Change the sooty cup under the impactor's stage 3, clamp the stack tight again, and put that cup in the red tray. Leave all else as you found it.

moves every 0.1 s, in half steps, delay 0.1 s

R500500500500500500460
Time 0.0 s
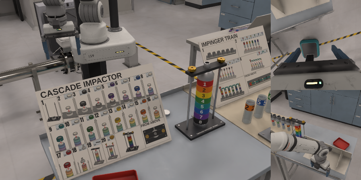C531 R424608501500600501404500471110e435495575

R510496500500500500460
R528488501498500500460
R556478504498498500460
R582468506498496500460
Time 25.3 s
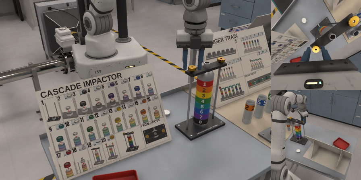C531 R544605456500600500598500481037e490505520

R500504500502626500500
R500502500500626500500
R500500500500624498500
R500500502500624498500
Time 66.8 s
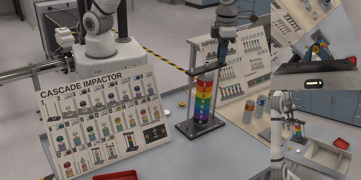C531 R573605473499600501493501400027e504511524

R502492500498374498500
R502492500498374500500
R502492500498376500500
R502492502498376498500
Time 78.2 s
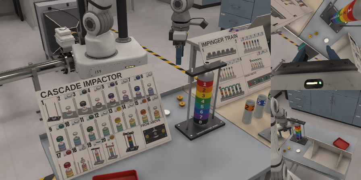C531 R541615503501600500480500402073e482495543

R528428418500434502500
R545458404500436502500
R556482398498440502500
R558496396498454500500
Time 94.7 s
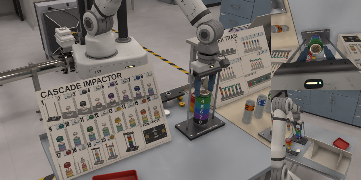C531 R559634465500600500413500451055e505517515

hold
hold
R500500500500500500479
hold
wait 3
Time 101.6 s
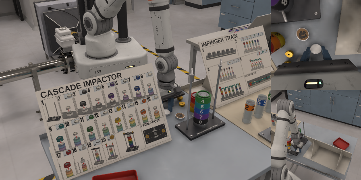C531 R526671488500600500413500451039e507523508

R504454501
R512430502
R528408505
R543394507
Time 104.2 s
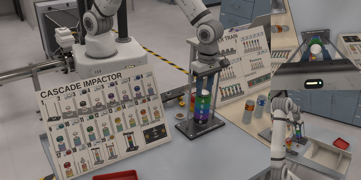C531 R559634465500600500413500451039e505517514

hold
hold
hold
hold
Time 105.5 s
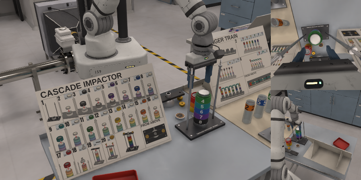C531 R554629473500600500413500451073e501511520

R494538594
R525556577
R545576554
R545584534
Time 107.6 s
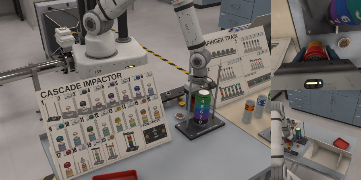C531 R560671495500600500413500451073e523530519

hold
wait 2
R500500500500500500460
R500500500500500500460
R500500502500500500460
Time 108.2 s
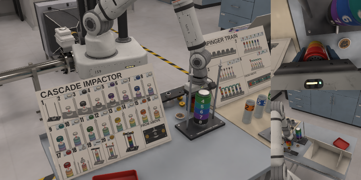C531 R560672495500600500413500451072e523530519

R500498502500500500460
R500498500500500500460
R500498500500500500490
R500490500500500500490
R500478500500500500490
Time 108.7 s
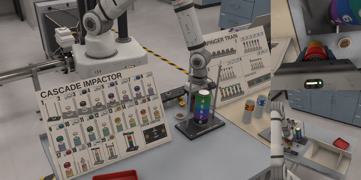C531 R560672495500600500413500451058e523530519

R496454497
R490430496
R481406491
R468392484
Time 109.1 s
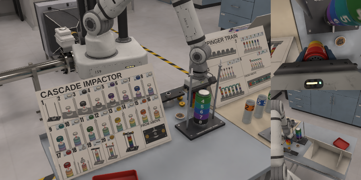C531 R560666494500600500413500451058e519524521

R460386475
R455388466
R470400450500500500500
R494420428
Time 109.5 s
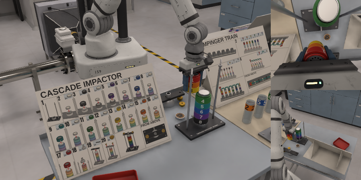C531 R552641489500600500413500451058e504510525

R519448412
R536476407
R540490422
R532496445
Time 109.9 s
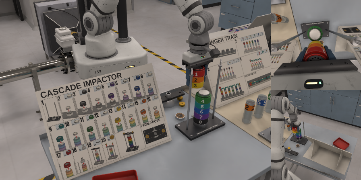C531 R554629473500600500413500451058e501510520

R520496469
R508498487
hold
hold
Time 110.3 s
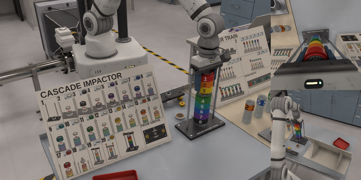C531 R559629465500600500413500451058e504515516

hold
R500508502
R500518502
R500524500
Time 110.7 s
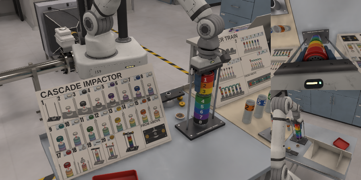C531 R559631465500600500413500451058e504515516

R500520500
R498510500
hold
hold
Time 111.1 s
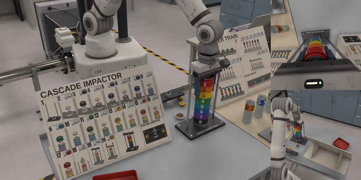C531 R559634465500600500413500451058e505517514

R500498502
R500500502500500500515
hold
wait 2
R500498500
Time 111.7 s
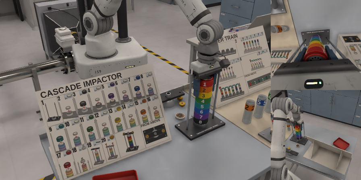C531 R559634465500600500413500451069e505517514

hold
hold
hold
R500496500
R500480500
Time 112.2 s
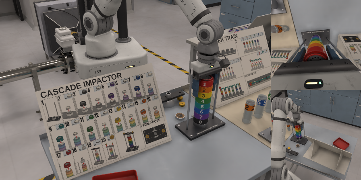C531 R559634465500600500413500451073e505517514

R500460500
R500432502
R498412502
R495416507500498500500
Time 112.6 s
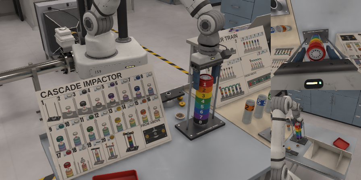C531 R559624465500600500413500451073e503514517

R489438516500496500500
R476466543500482500500
R460484570500464500500
R445494594500440502500
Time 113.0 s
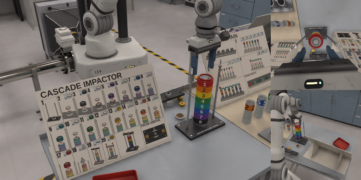C531 R555613471500600500418500443073e497507523

R440500603500422502500
R440518601500414500500
R441538593500414500500
R446566576500414502500
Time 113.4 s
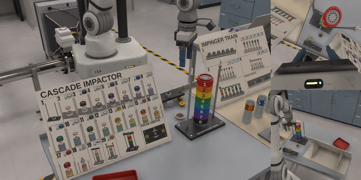C531 R543615492501600500460500408073e487498536

R453590559500412502500
R462608542500412502500
R469612529500416500500
R476612520500432500500
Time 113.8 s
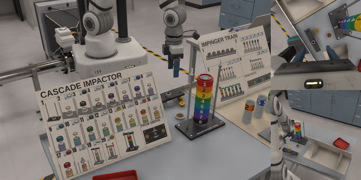C531 R534634503500600500522500403073e488498537

R484604513500454500500
R490582509500476500500
R495554503
R498526502
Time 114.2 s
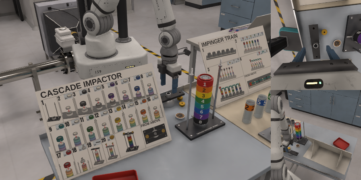C531 R531654506500600500550500413073e501507528

hold
hold
hold
hold
R502520500
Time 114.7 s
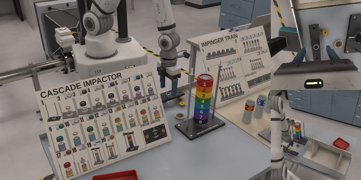C531 R531656506500600500549500413073e504509526

R502542500
R502562500
R502566498
R500556500500498500500
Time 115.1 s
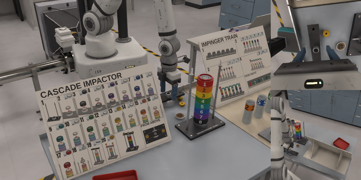C531 R531663506500600500549500413073e509515522

R500536500
R500516500
hold
hold
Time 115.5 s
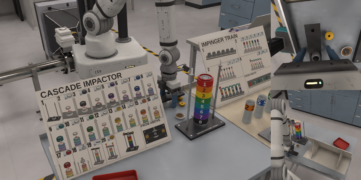C531 R531672506500600500550500413073e515522518

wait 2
R498500500500500500460
R498500500500500500460
R500500500500500500460
R500500502500500500460
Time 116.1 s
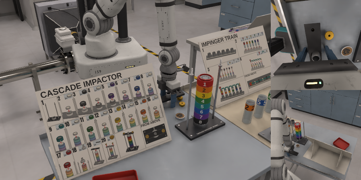C531 R531672506500600500550500413058e515522518

R500500502500500500490
R500500500500500500490
R500492500500500500490
R500480500
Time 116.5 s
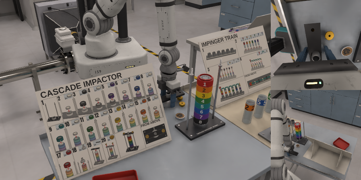C531 R531672506500600500550500413057e515522518

R502460500
R502438498
R505416495
R510396491
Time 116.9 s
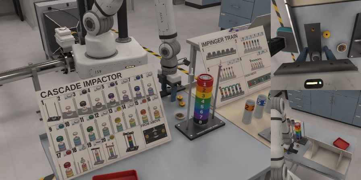C531 R531664506500600500550500413057e510516522

R514386490
R516384489
R517384485
R519384483
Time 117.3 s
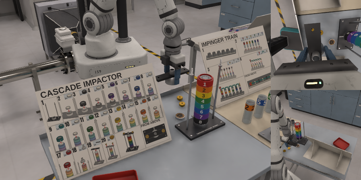C531 R535639504500600500550500413057e495502532

R524388476
R530394465
R538410446
R547432429
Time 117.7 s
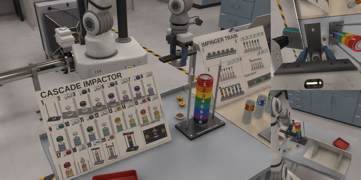C531 R540616497500600500550500413057e484496539

R553458414
R559482403
R557496402
R552500411
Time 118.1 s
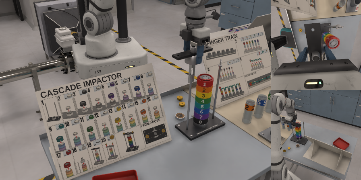C531 R551608479500600501550501413057e489500532

R540500430
R529500450
R517500470
hold
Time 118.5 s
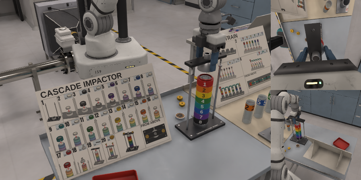C531 R559608465500600501550500413057e497507522

hold
hold
hold
R498508500
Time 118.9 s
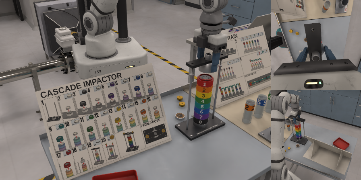C531 R559609464500600500550500413057e498508521

R498520500
R498528500
R500528500
R500526500
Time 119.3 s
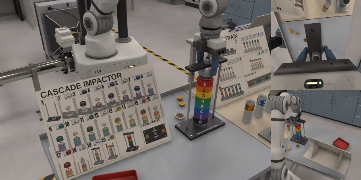C531 R559613464500600500550500413057e498509520

R500522500
R500512500
hold
hold
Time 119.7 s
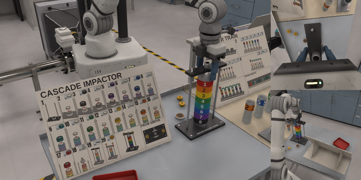C531 R559617464500600500550500413057e500510519

R500500500500500500516
hold
hold
hold
hold
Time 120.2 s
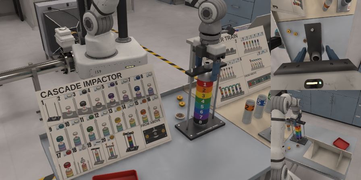C531 R559617464500600500550500413073e500510519

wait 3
R500488500
R500470500
R498448502
R498428502
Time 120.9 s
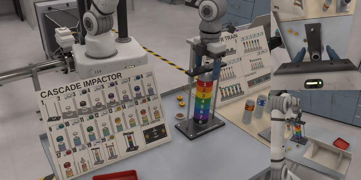C531 R559614464500600500550500413073e499510520

R495426507
R489442518500502500500
R476466543500514500500
R459484572500530500500
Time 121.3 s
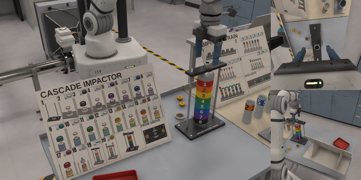C531 R558600466501600500550500413073e494505524

R448502591500546500500
R447522596502560500500
R457550586502568500500
R472580570502570500500
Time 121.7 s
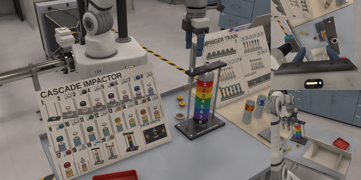C531 R549600483501600500521499402073e485497536

R485602554502572500500
R496612538502574500500
R502618527502574500500
R506620521502572500500
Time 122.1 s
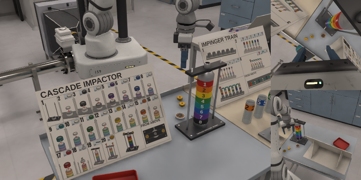C531 R545620495500600500469500405073e489498536

R506620521500572500500
R507618519500572498500
R505616519500562498500
R504610515500542500500
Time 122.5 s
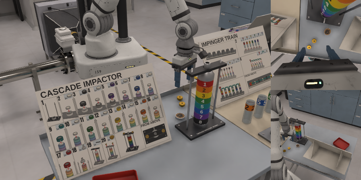C531 R546642499499600500430499428073e503508529

R502592511500524500500
R501566504
R500538502
R500516500
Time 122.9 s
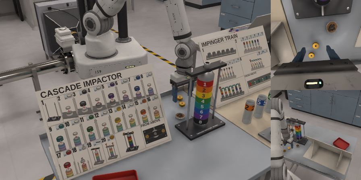C531 R546665502500600500413500450073e515520522

hold
hold
hold
hold
R500512500500500500469
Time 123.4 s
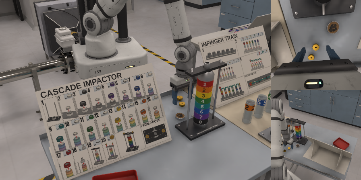C531 R546667502500600500413500450073e517522522

R500524500
R500526500
R500520500
R500512500
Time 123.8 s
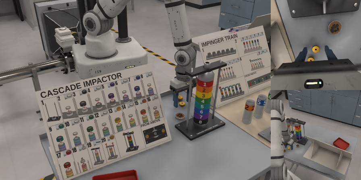C531 R546671502500600500413500450058e519524520

R500504500
hold
hold
hold
R500500500500500500460
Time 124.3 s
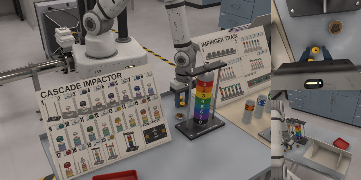C531 R546672502500600500413500450042e520525520

R500500500500500500460
R500500500500500500460
R500500500500500500467
hold
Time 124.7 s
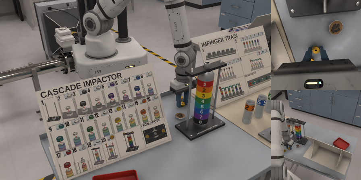C531 R546672502500600500413500450027e520526520

hold
R500496500
R500486500
R498470500500498500500
R494446497500488500500
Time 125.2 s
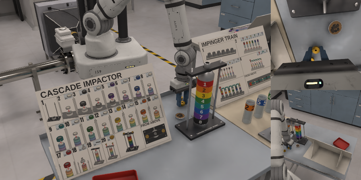C531 R546671502500600500413500450027e519525520

R491426492500472500500
R486412485500444500500
R483410481500418500500
R479412478500404502500
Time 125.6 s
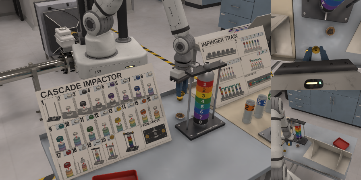C531 R544655500500600500431500427027e510515524

R477416478498402502500
R478420476498400502500
R476420476500400502500
R476420474500400500500
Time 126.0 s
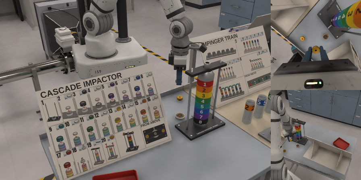C531 R540637495500600500496500400027e497504529

R478420474500400500500
R478422474498400502500
R478422472498400502500
R481422468500400500500
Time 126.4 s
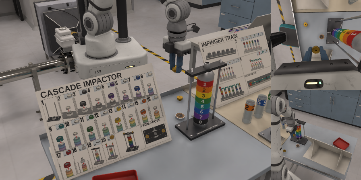C531 R535621489500600500563500422027e486498534

R486424461500400500500
R496432451498400502500
R506442442498400502500
R520458430500400500500
